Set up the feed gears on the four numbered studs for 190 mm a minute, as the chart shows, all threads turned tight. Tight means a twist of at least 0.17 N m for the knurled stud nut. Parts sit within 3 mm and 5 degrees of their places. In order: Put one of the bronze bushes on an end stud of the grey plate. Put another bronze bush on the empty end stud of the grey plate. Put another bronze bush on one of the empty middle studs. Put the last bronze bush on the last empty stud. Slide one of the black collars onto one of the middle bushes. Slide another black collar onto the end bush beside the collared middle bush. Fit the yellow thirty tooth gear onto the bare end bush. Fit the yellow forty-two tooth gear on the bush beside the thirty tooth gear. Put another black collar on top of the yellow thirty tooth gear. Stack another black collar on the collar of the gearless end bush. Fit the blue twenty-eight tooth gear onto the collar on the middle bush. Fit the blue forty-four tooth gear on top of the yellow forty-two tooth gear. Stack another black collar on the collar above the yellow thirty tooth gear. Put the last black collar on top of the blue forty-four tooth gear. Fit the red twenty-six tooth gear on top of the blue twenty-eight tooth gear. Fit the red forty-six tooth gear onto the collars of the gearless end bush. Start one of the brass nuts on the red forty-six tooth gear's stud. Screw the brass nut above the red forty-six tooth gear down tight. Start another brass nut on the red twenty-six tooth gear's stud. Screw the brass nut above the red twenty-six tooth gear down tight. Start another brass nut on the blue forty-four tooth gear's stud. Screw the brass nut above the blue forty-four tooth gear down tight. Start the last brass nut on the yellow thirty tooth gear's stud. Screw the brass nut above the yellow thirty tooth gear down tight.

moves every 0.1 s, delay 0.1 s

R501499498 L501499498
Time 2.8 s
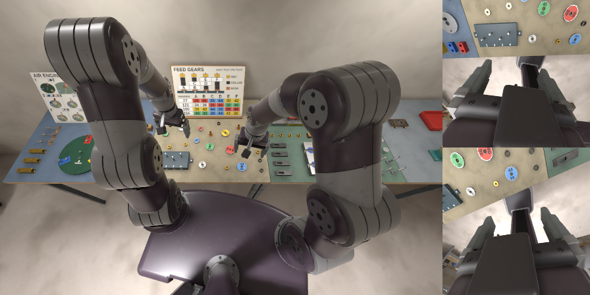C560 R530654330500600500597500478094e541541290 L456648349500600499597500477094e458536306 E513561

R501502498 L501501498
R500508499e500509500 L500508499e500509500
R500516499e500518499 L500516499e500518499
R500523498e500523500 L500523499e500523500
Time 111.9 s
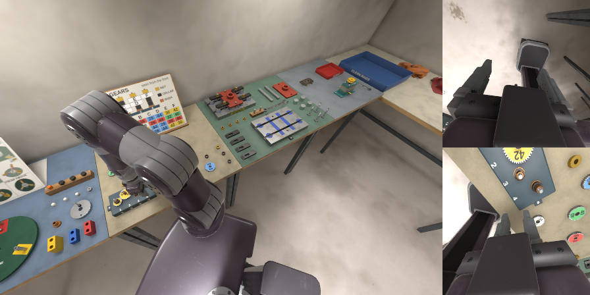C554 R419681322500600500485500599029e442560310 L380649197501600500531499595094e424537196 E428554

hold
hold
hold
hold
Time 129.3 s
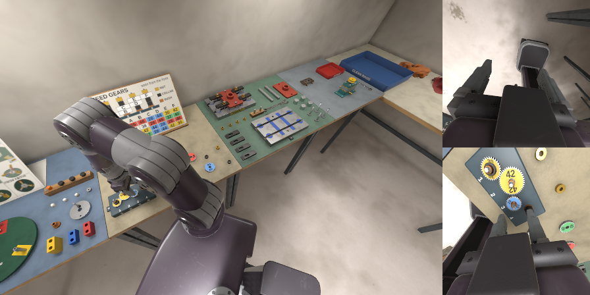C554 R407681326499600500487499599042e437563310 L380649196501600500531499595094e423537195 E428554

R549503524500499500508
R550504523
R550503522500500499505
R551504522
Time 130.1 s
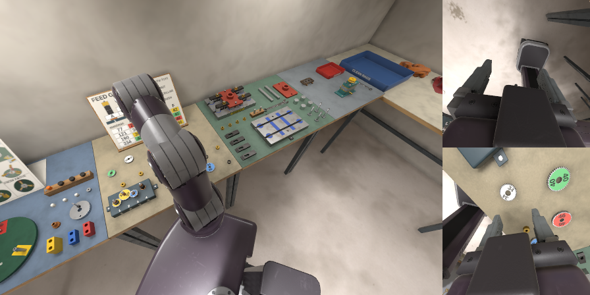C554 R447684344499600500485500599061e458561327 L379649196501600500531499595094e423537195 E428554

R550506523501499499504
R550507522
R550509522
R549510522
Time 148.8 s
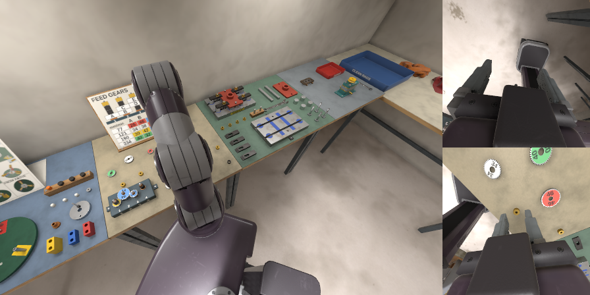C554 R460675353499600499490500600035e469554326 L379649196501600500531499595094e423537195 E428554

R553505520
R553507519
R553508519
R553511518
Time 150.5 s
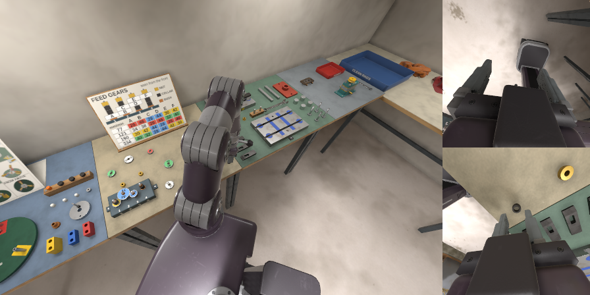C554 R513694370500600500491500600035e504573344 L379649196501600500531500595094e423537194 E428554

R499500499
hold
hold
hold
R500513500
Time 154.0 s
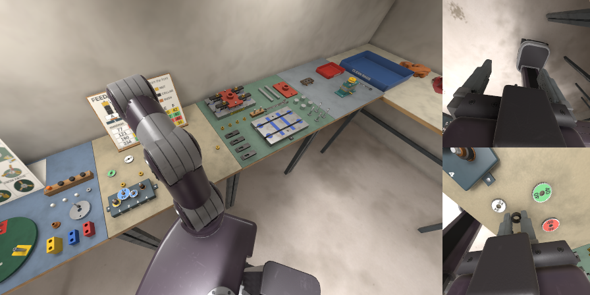C554 R433682350501600501491499600020e453562327 L379649196501600500531500595094e423537195 E428554

R452493473
R453494472
R453495470
R454497469
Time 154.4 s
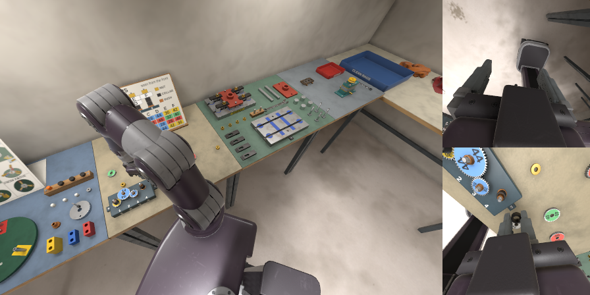C554 R413679339501600501492499600020e442562318 L380649196501600500531500595094e423537195 E428554

R455500468
R458503469499501501500
R467508475
R478512482
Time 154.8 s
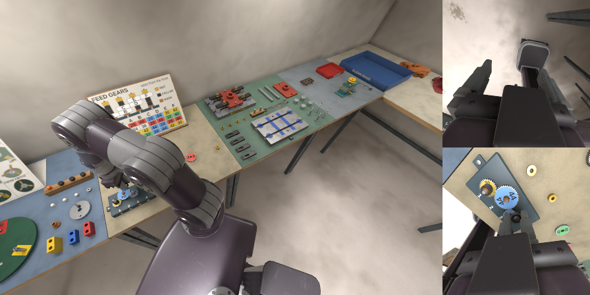C554 R395680327501600500492500600020e432566310 L380649196501600500531500595094e424537195 E428554

R489509491
hold
R501500500
hold
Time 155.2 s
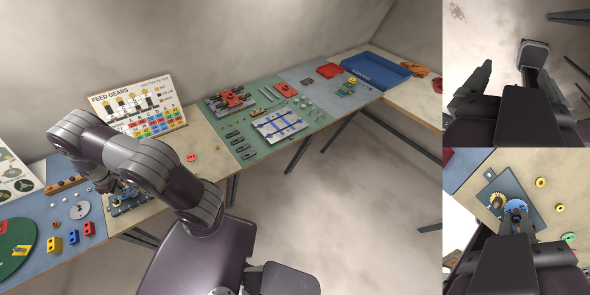C554 R390683323500600500492500600020e428570308 L380649196501600500531500595094e424537195 E428554

hold
hold
R501505499
R501511499
R501512499
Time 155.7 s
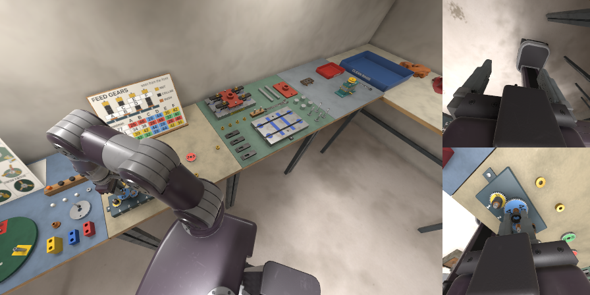C554 R390683323500600500492500600020e428570308 L380649196501600500531500595094e424537195 E428554

R501509500
hold
hold
hold
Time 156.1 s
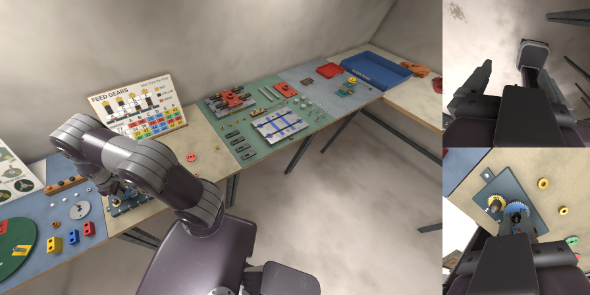C554 R390688323500600500492500600020e426573308 L380649196501600500531500595094e423537195 E428554

hold
hold
hold
R502499500
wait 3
R501503500
R501506500
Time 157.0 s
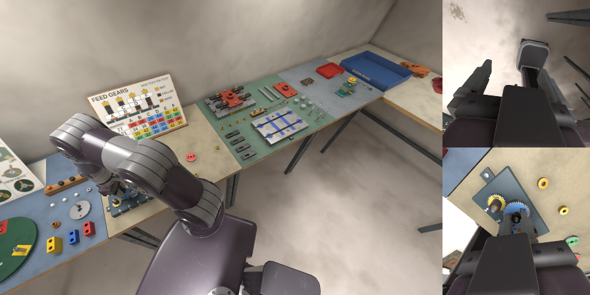C554 R391688323500600500492500600020e426573308 L380649196501600500531500595094e424537195 E428554

hold
R501501500
hold
hold
R501500500500500500510
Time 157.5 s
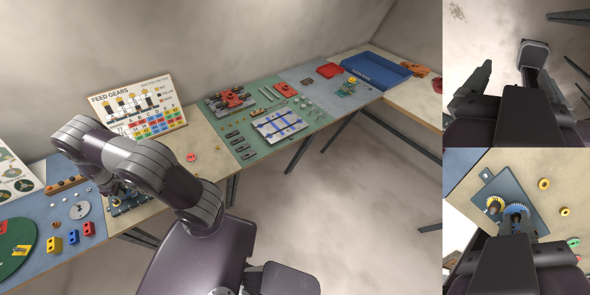C554 R390690323500600500492500600020e426575309 L380649196501600500531500595094e423537195 E428554

R501500500500500500509
R501499500
hold
R501493502
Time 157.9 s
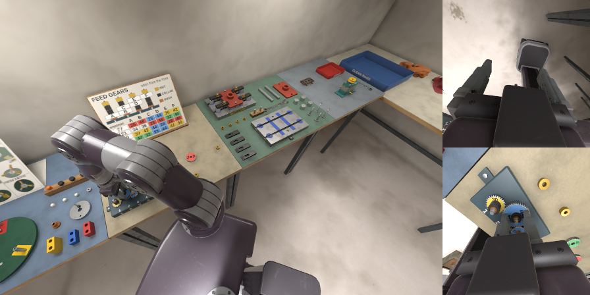C554 R391690323500600500492500600029e426575309 L380649196501600500531500595094e424537195 E428554

R501483505
R499476516
R498475531
R498480544500500500505
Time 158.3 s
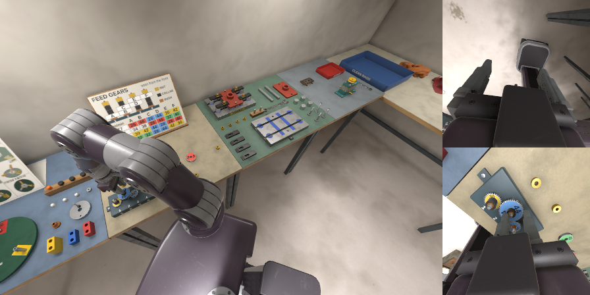C554 R390683328500600500492500600029e428571310 L380649196501600500531499595094e423537195 E428554

R500489550
R502496552500499500503
R505501551
R507505551501500500504
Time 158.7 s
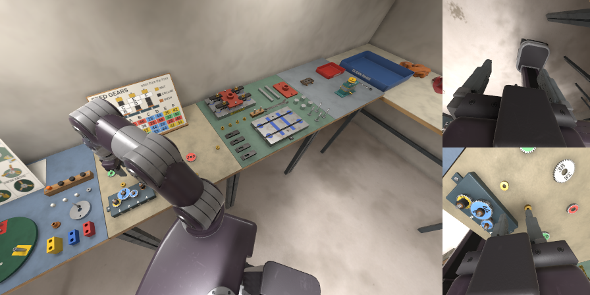C554 R390679349500600499492501600037e431572320 L380649196501600500531500595094e424537195 E428554

R510507550
R512510549501500500504
R514512549
R516515547
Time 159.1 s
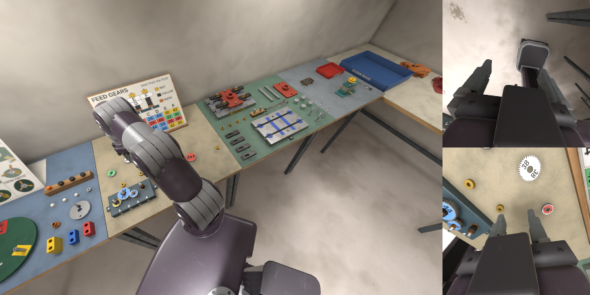C554 R395683369500600499492501600045e433580331 L380649196501600500531500595094e424537195 E428554

R517518545
R516520538501499500500
R513520527
R508515515502500500503
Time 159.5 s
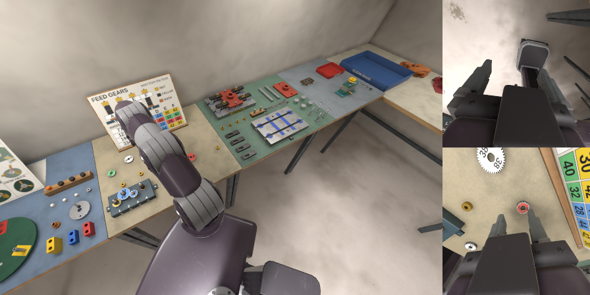C554 R401690387500600499491501600045e437593342 L380649196501600500531500595094e423537194 E428554

R504507505
R501501500
R500499499
hold
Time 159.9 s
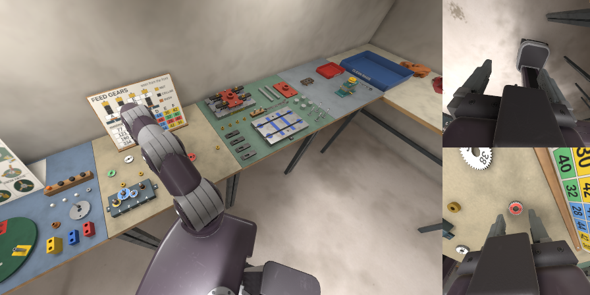C554 R403693390501600500491500600048e438598344 L380649196501600500531500595094e424537194 E428554

hold
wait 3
R500498498
hold
hold
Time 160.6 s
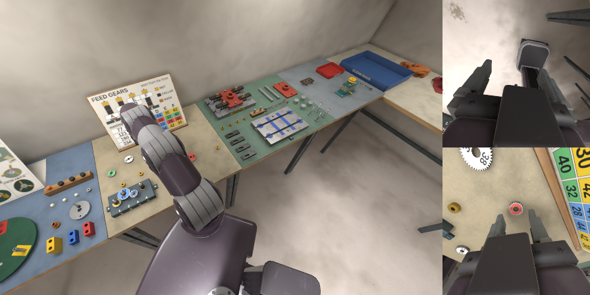C554 R402693389500600500491500600048e438598344 L380649196501600500531500595094e423537194 E428554

hold
R500514499
R500528499
R501527499
R501515499500500501500
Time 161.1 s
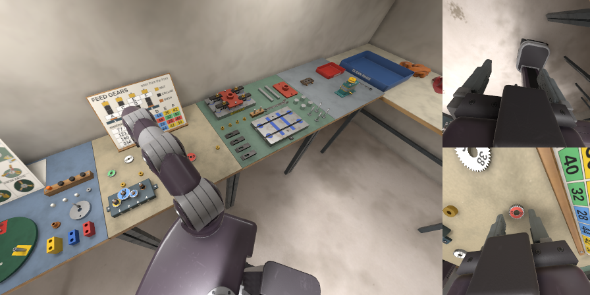C554 R402699389501600500491500600048e437603345 L380649196501600500531500595094e423537195 E428554

R501505499
hold
R501498499500500500500
R501499499500500500460
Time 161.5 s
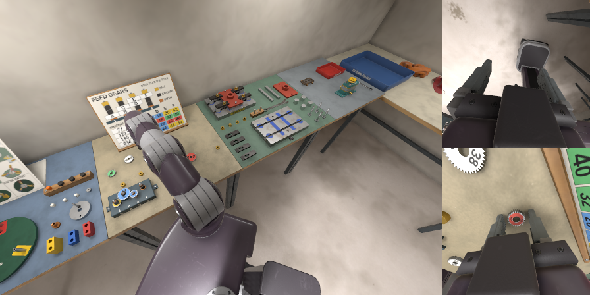C554 R402703389500600500491500600048e438606345 L380649196501600500531500595094e424537194 E428554

R500499499500500500460
R500499499500500500466
hold
R501499499
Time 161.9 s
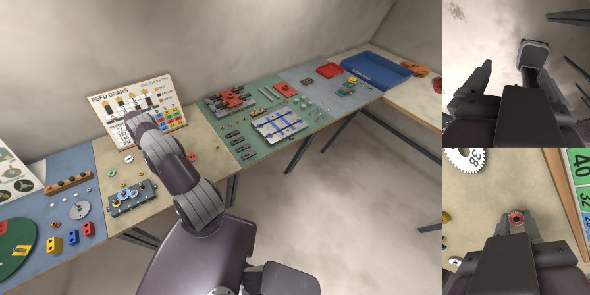C554 R402703389500600500491500600031e437606345 L380649196501600500531500595094e423537194 E428554

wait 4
R498494488
R495489475
R492482462
R491479452
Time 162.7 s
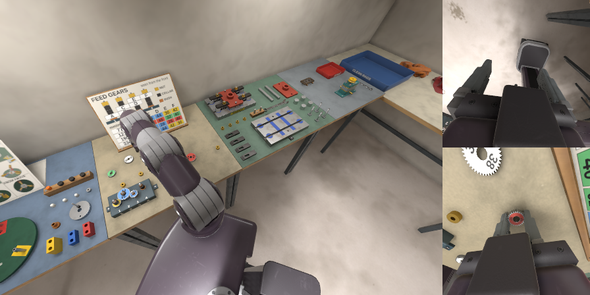C554 R401701383500600500491500600031e436602342 L380649196501600500531500595094e423537194 E428554

R493477448
R495477447499499500500
R497478447
R500479446
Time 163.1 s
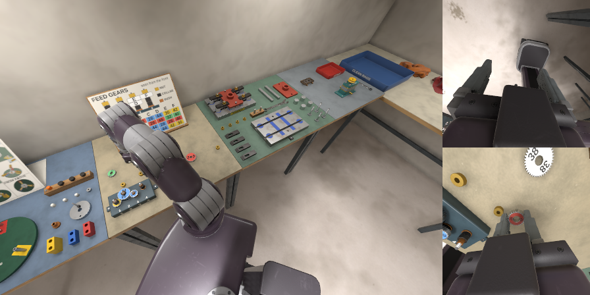C554 R397692362499600501490499600031e433585332 L380649196501600500531500595094e424537195 E428554

R503480446
R505481446
R508483446
R511486448
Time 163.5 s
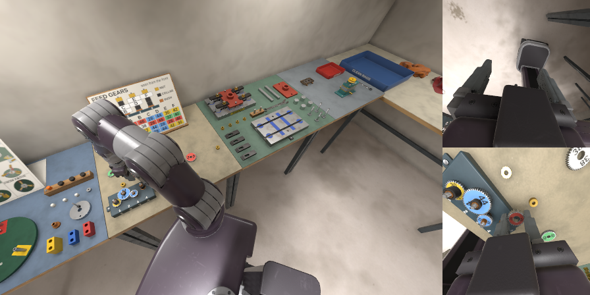C554 R398685340499600501490499600031e432572319 L380649196501600500531500595094e423537195 E428554

R511494457499499499500
R509501469
R505503484
R502501494
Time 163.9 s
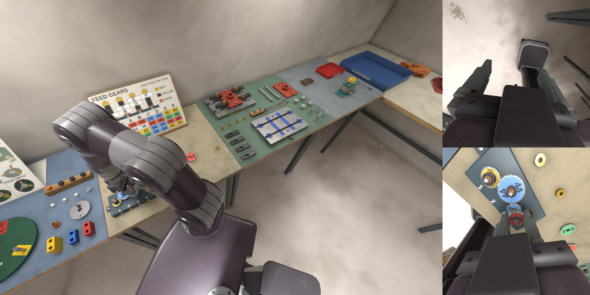C554 R401683324500600500489500599031e433566309 L380649196501600500531500595094e423537195 E428554

hold
hold
hold
hold
R501506500
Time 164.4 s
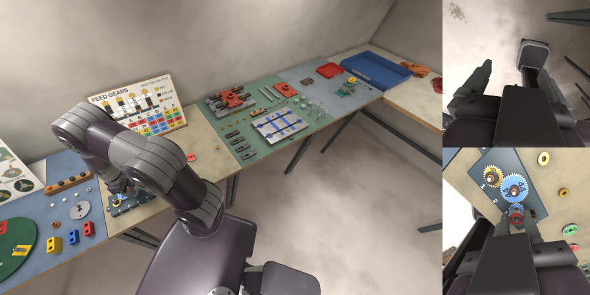C554 R402683323500600500489500599031e433566308 L380649196501600500531500595094e423537195 E428554

R501512500
R501512500
R500508501
R501504500
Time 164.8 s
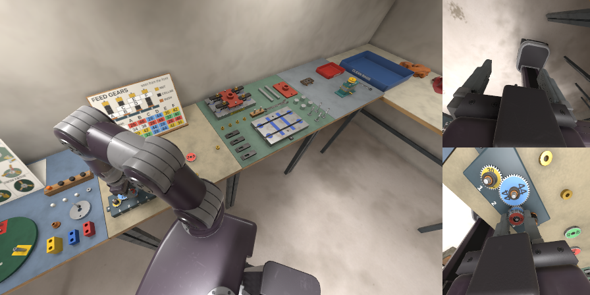C554 R402687323501600500489500599031e431569309 L380649196501600500531500595094e424537195 E428554

hold
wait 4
R501499501
hold
hold
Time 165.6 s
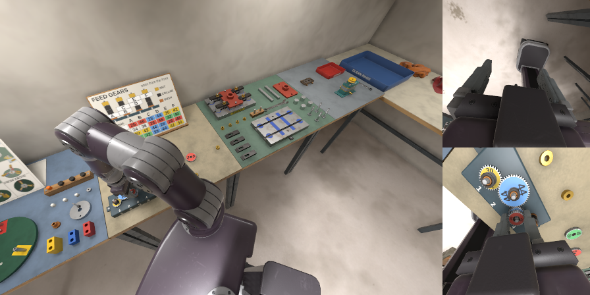C554 R402688323500600500489500599031e431570310 L380649196501600500531500595094e423537195 E428554

hold
R501503500
R501506500
hold
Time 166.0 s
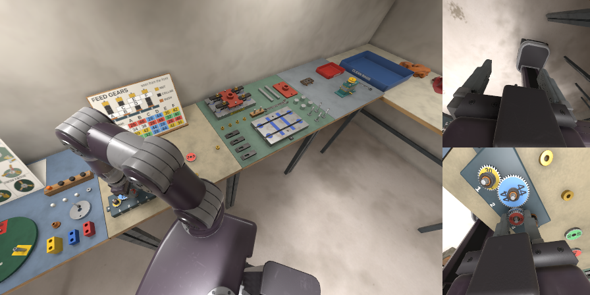C554 R402689324500600500489500599031e431570310 L380649196501600500531500595094e423537195 E428554

hold
R501500499
hold
hold
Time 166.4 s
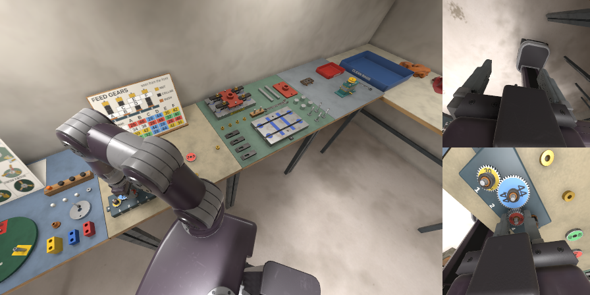C554 R401690324500600500489500599031e430571310 L380649196501600500531500595094e423537195 E428554

R501500500500500500510
R501500500500500500509
hold
hold
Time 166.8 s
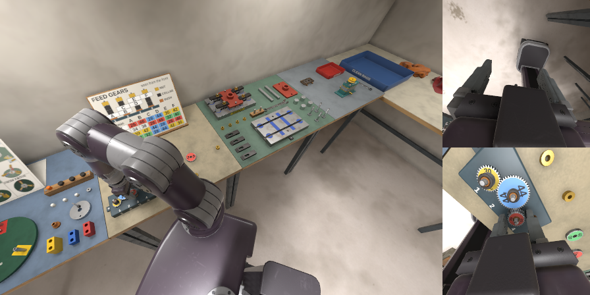C554 R402690324500600500489500599040e430571310 L380649196501600500531500595094e423537195 E428554

R502497500
R504488503
R508478507
R518474517
R529475527500500500507
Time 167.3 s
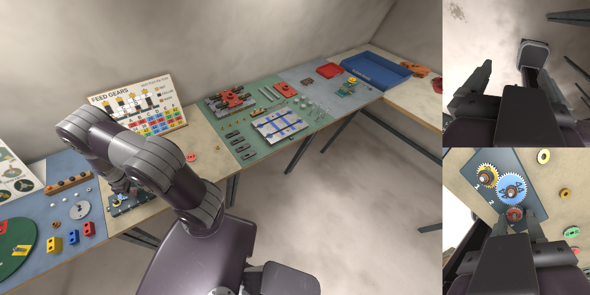C554 R403686325500600500489500599040e433567310 L380649196501600500531500595094e424537195 E428554

R536481534500499500500
R539488537500499500513
R540495538
R540498538501500499519
